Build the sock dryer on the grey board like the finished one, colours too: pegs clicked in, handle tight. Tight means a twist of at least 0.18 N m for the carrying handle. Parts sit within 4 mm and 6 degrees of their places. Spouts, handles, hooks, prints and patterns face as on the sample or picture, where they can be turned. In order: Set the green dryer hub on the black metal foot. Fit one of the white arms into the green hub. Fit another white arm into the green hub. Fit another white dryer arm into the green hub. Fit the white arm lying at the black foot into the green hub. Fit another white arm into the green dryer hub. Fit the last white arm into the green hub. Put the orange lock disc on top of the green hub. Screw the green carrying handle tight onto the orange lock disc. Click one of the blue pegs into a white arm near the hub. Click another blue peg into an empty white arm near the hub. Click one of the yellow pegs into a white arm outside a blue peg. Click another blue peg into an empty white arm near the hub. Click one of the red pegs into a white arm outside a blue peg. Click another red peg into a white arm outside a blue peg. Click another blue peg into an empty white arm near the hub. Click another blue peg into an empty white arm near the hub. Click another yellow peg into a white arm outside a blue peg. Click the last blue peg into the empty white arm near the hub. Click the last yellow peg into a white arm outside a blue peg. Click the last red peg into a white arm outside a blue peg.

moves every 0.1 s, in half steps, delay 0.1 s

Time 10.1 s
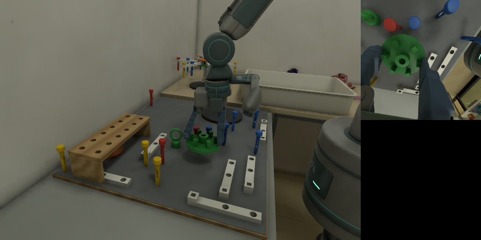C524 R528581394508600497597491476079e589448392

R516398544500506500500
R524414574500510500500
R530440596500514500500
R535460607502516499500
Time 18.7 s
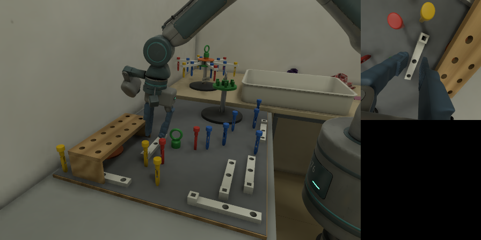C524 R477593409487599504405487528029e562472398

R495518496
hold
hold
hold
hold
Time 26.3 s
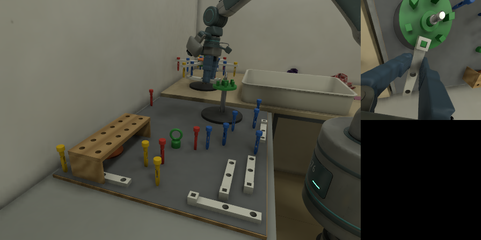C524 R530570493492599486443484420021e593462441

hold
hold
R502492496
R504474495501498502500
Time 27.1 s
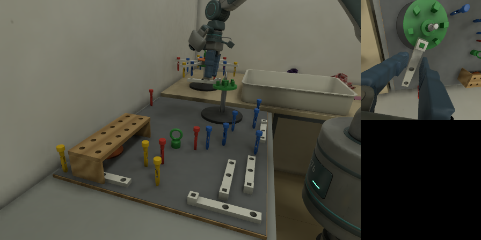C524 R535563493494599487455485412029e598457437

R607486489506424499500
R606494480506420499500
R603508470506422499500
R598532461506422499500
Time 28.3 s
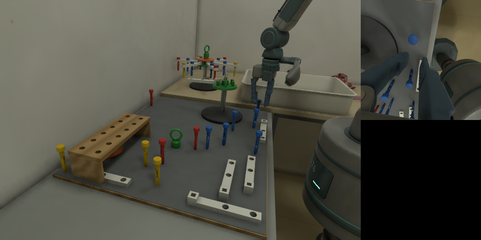C524 R589589467502600499590498457029e616444426

R513534483500486500500
R505518493
R502504496
hold
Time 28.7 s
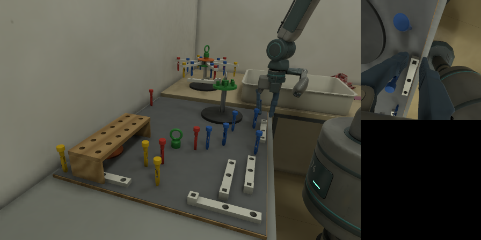C524 R591595464502600500594498466029e614446429

hold
R499502498
R498506497
R500514496
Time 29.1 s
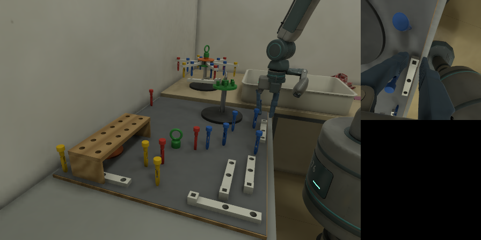C524 R591596464502600499594498466029e614446429

R501520497
R501524497
R501528497
R499524498
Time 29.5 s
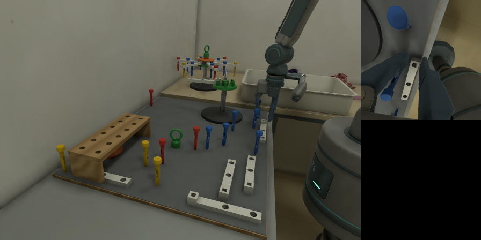C524 R591601464502600499594498466029e611449434

R500516500
R500506500
hold
hold
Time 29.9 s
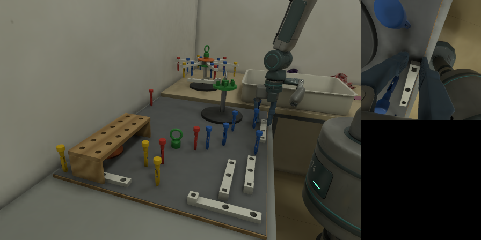C524 R591604464502600499594498466029e609451436

R501496497500500500480
hold
hold
hold
hold
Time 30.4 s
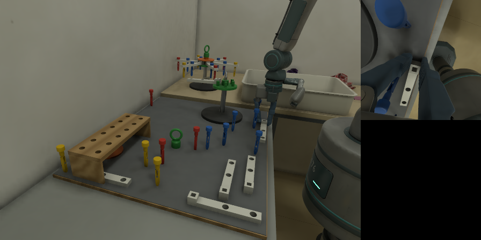C524 R591604464502600499594498466021e609451436

hold
R502476499
R502452499
R500430496
R497414495
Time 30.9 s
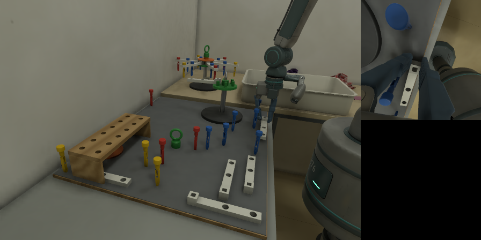C524 R591597464502600499594498466021e614446429

R489398490503504501500
R481392483503510501500
R459406466503520498500
R437430451507528496500
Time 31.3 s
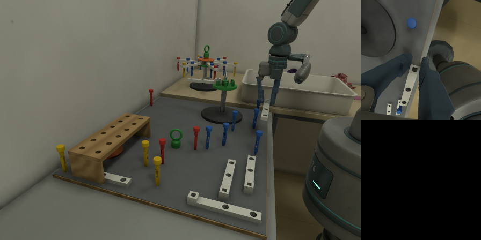C524 R587576461502600502592499460021e624438410

R418466439508534493500
R410494432509540495500
R407506427510542494500
R407504424508540493500
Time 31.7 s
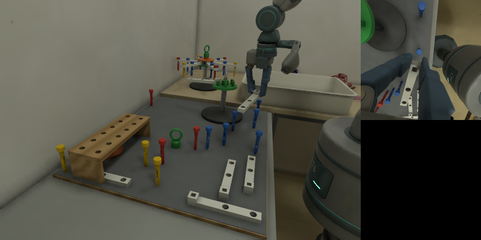C524 R569570448508599508578498437021e617438404

R407500424507540492500
R408498426507542492500
R408496426507542492500
R407494424505542493500
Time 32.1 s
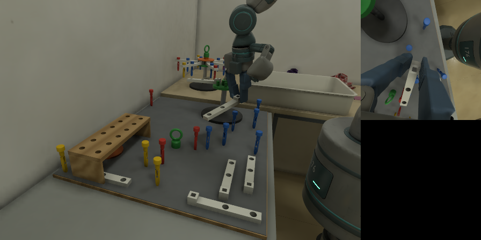C524 R549570432519598510555499416021e601443402

R407492424504542491500
R407494424503542489500
R406494425502542487500
R408498426502542487500
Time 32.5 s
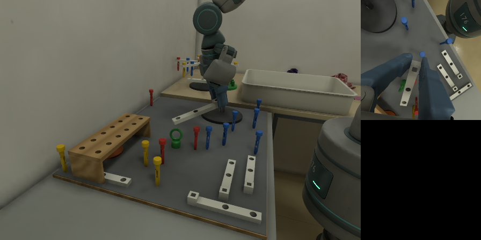C524 R529568416529595507526499403021e584452398

R412510429501540490500
R420526433499536491500
R445548453499526494500
R472564475498514497500
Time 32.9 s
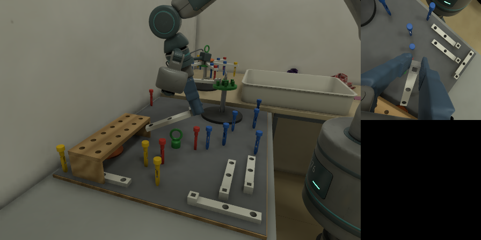C524 R511571401538592499498499400021e567465395

R491558492
R499542498
R503522501
hold
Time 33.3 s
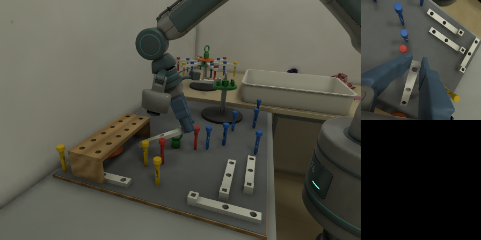C524 R509582399539592496495498400021e563471395

hold
hold
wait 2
R502498503
hold
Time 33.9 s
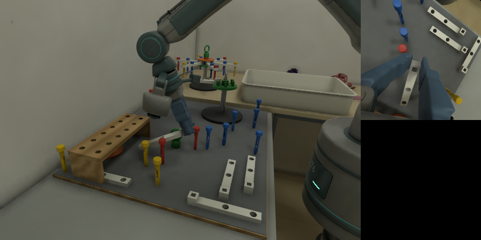C524 R509583399539592496495498400021e563471396

hold
hold
R490500503499502503500
R476504507499502505500
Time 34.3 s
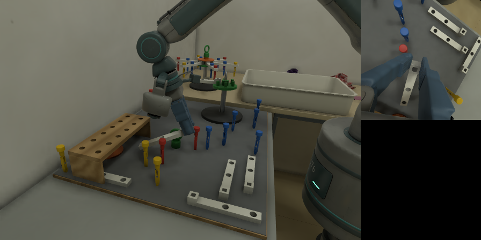C524 R508583400538592496494498400021e562471396

R465510507499500510500
R457514502501500513500
R452514500502500515500
R448514502501500513500
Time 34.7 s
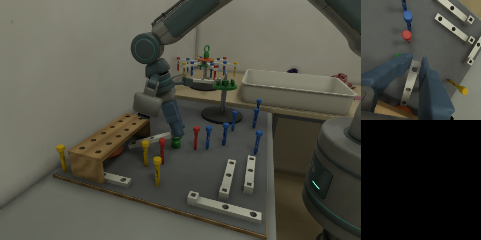C524 R498586401531595496494498400021e559475396

R445514504501500513500
R445512504501500513500
R448510502500500512500
R451506503501500509500
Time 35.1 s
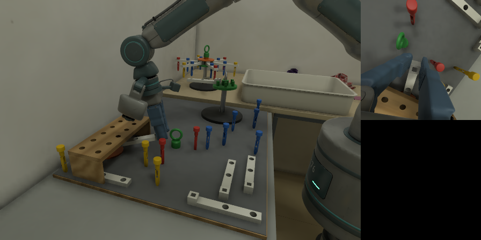C524 R486589401523597496494497400021e555481397

R457504502501500506500
R466502501500500504500
R475502501
R482500501
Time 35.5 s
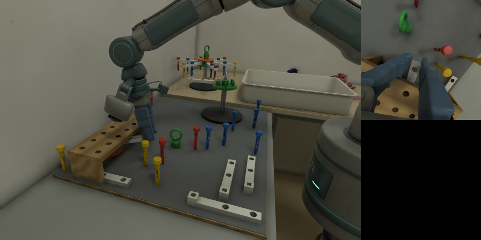C524 R478591402520598496494498400021e551487397

R487492501499500491500
R494486501499500482500
R503488501498500485500
R516492500500500493500
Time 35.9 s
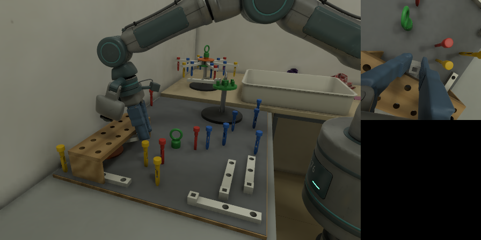C524 R476589402529596496494497400021e547496397

R528492500501500497500
R534494499
R541494499500500496500
R547492498499500494500
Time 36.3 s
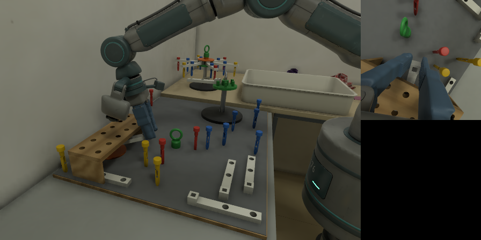C524 R482588402531595496494498400021e550490397

R555488498499500491500
R559486498499500491500
R561484497498500489500
R560484495500500488500
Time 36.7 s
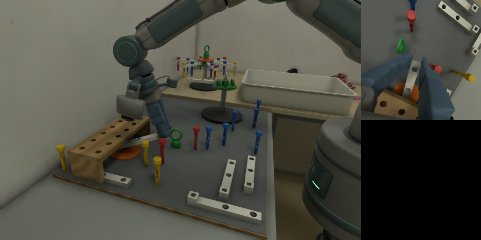C524 R494586401537593495494497400021e555482397

R556484497500500488500
R552482498499500487500
R546484499498500489500
R538486498499500491500
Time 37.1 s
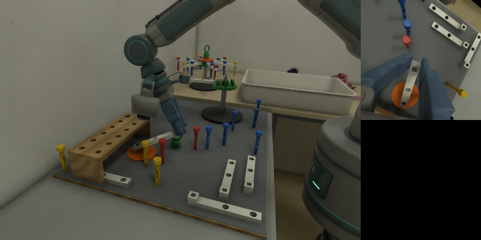C524 R505583401544589495494498400021e558476397

R530488499499500491500
R520490498
R511490498500500496500
R504486500
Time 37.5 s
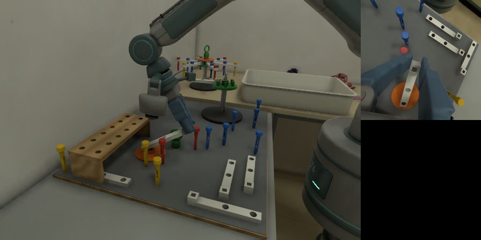C524 R510581400548587495494498400021e559475397

R498480501
R496476500
R496482500
hold
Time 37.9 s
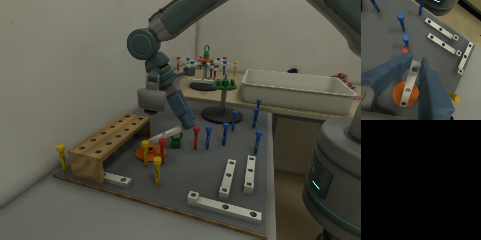C524 R509578400549587495494498400021e560474396

hold
hold
R506480506500500504500
R510464517500500507500
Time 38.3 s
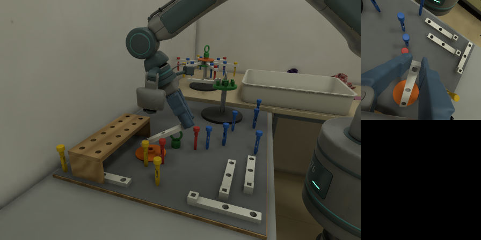C524 R509577401548587495494498400021e561473397

R517462541502500515500
R524476565503502521500
R531486586503502529500
R533500596502500531500
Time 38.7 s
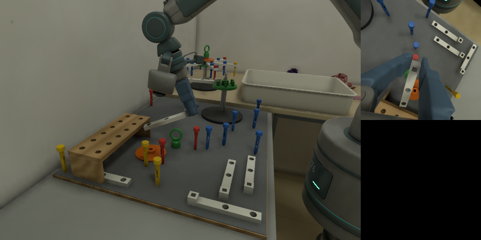C524 R513571414534594495493498400021e572462402

R534524594502500531500
R530550584504500530500
R526568573505500525500
R523576563504500523500
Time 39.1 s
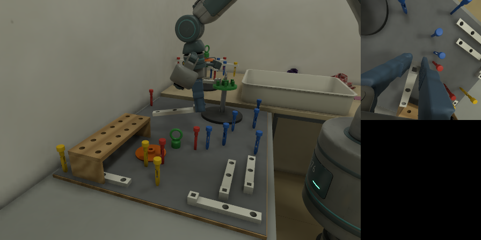C524 R520581432513599497493497400021e580456410

R518572550504500519500
R514560536504502514500
R508546521502502508500
R505534509500500504500
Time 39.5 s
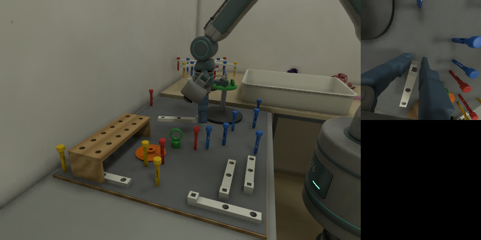C524 R522595441503600498493498400021e579460417

R502516503
hold
hold
hold
hold
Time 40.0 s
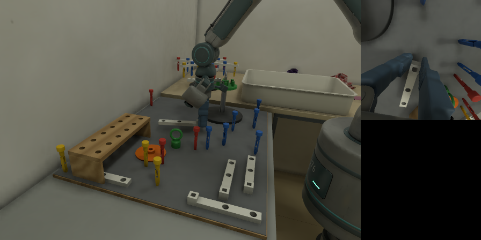C524 R522597442502600498493498400021e578461418

hold
R502498496
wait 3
R501502497
R501506497
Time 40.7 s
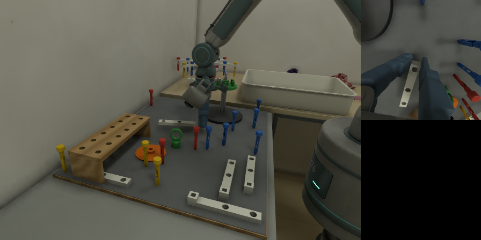C524 R522598441502600498493498400021e578461418

R501512497
R502516499
R502516499
R502514499
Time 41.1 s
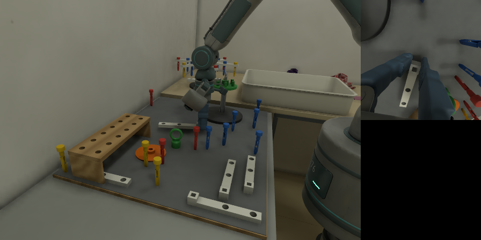C524 R522601441502600498493498400021e576463418

R502510499
R502506499
hold
hold
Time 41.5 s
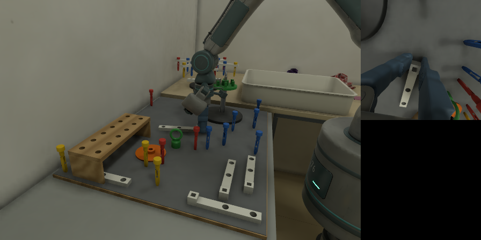C524 R522604441502600498493498400021e575464419

hold
R502498499500500500510
R502498499500500500508
hold
hold
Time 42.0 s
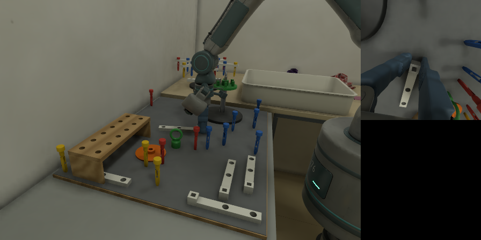C524 R522604441502600498493498400029e575464419

hold
hold
R502488496
R501472495
R488458495497500502500
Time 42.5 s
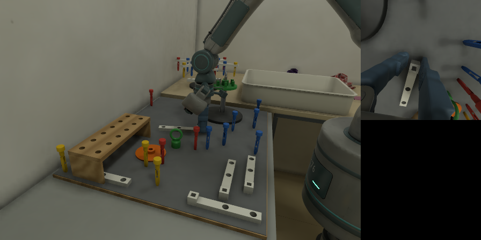C524 R522601441502600498493498400029e576463418

R466452497492500502500
R449460500488500503500
R442474499486500504500
R452492500489500504500
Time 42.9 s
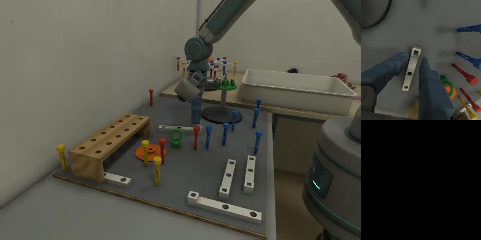C524 R513593441500599490493490401029e576463419

R469508499492500502500
R487512498
R497506499
hold
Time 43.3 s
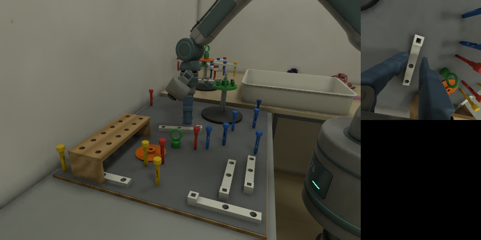C524 R508595441500599486493486401029e573467421

R502498499
hold
R502504499
R502512499
R503524501
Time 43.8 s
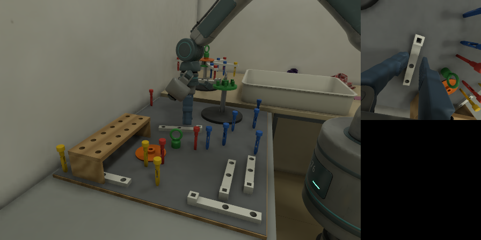C524 R508596441499599486493486401029e572468421

R503534501
R500534500
R500526500
R501512502
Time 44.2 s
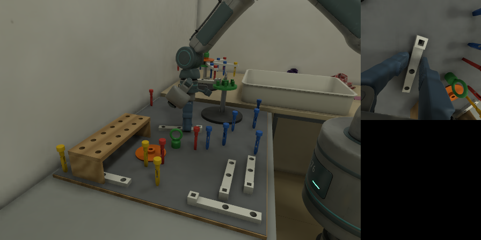C524 R508604442500599486493486401029e569472423

R503502501
hold
hold
R502500496500500500480
hold
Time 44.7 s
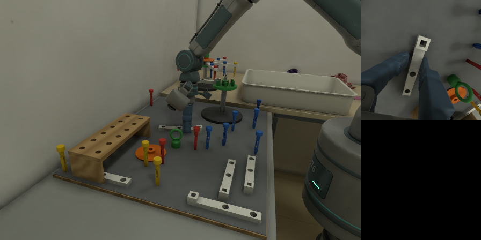C524 R508604442499599487494487401029e569472423

hold
R503500498498500501500
hold
hold
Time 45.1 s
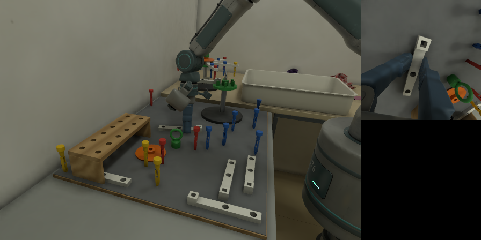C524 R508604442499599486493486401021e569472423

hold
hold
R503478501500498500500
R507456505500496500500
R516436519500492500500
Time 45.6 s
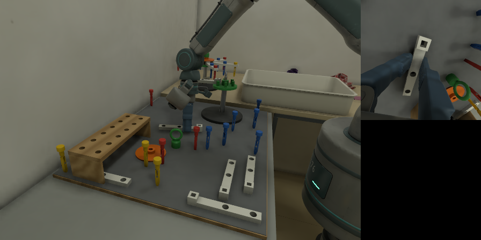C524 R509600443499599486495486401021e571469423

R526426533500486500500
R534414547500480500500
R540408553500476500500
R543406558502474499500
